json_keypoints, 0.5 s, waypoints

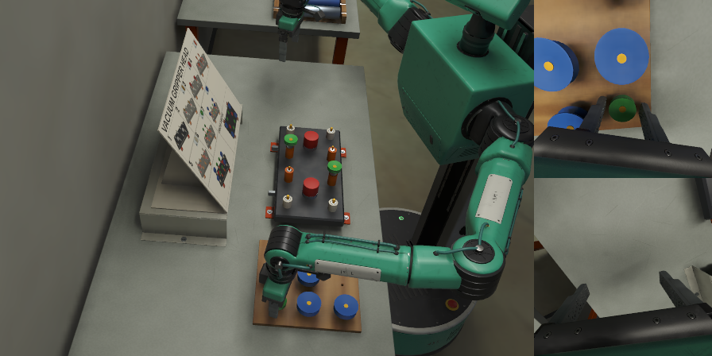R 402 -401 171, 0 0 -100, 61 79 0, 110. L 671 381 23, 0 0 -100, 59 81 0, 51. Base. Camera 945 1016 1151, -23 -65 -72, -96 28 5
{"right": {"points": [402.0, -400.6, 290.7, 362.3, -452.4, 171.0, 440.9, -349.4, 170.4]}, "left": {"points": [671.0, 380.5, 142.9, 691.6, 409.9, 22.9, 649.7, 352.0, 22.8]}, "base": [0.0, 0.0, 0.000]}

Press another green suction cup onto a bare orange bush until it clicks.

{"right": {"points": [402.1, -400.7, 290.6, 362.2, -452.5, 170.8, 441.0, -349.2, 170.4]}, "left": {"points": [670.6, 379.9, 143.0, 684.4, 400.0, 23.0, 656.1, 360.8, 22.9]}, "base": [0.0, -0.1, 0.000]}
